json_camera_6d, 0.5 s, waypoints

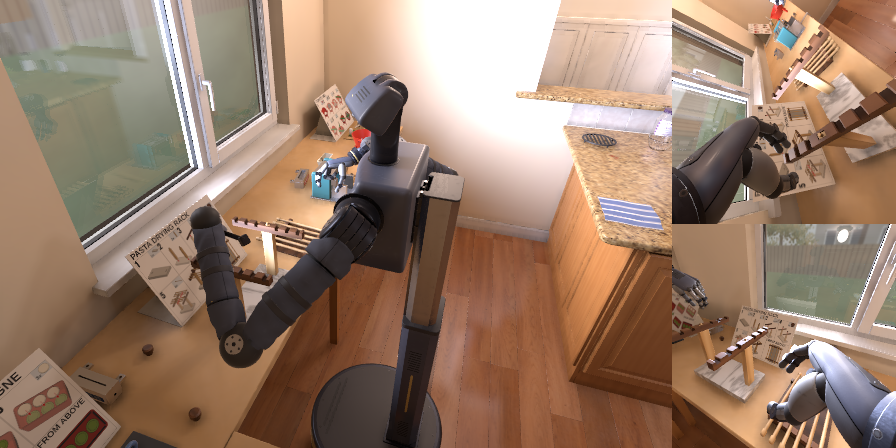R -28 -142 1526, -30 95 0, -95 -30 1, 53, tips 15 12 124, 24 81 125, 6 81 126, -10 40 66, -21 39 60. L -364 84 1173, -39 74 55, -13 55 -82, 37, tips 15 -20 124, 23 -73 126, 6 -73 126, -10 -41 66, -22 -39 59. Base. Camera 1059, 0 -83 -56
{"right": {"position": [-0.028, -0.142, 1.526], "rotation": [-0.009, -0.005, -1.000, -0.955, -0.298, 0.010], "gripper": 0.053, "thumb": [0.015, 0.012, 0.124], "index": [0.024, 0.081, 0.125], "middle": [0.006, 0.081, 0.126], "ring": [-0.010, 0.040, 0.066], "little": [-0.021, 0.039, 0.060]}, "left": {"position": [-0.364, 0.084, 1.173], "rotation": [0.912, 0.393, 0.118, -0.131, 0.552, -0.824], "gripper": 0.037, "thumb": [0.015, -0.020, 0.124], "index": [0.023, -0.073, 0.126], "middle": [0.006, -0.073, 0.126], "ring": [-0.010, -0.041, 0.066], "little": [-0.022, -0.039, 0.059]}, "base": [0.000, 0.000, 0.000]}

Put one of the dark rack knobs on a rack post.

{"right": {"position": [-0.028, -0.142, 1.525], "rotation": [-0.009, -0.005, -1.000, -0.955, -0.297, 0.010], "gripper": 0.053, "thumb": [0.015, 0.012, 0.124], "index": [0.024, 0.080, 0.125], "middle": [0.006, 0.081, 0.126], "ring": [-0.010, 0.040, 0.066], "little": [-0.021, 0.039, 0.059]}, "left": {"position": [-0.492, 0.230, 1.213], "rotation": [0.854, 0.221, 0.471, 0.299, 0.532, -0.792], "gripper": 0.037, "thumb": [0.015, -0.020, 0.124], "index": [0.023, -0.072, 0.126], "middle": [0.006, -0.073, 0.126], "ring": [-0.010, -0.040, 0.066], "little": [-0.021, -0.039, 0.059]}, "base": [0.000, 0.000, 0.000]}
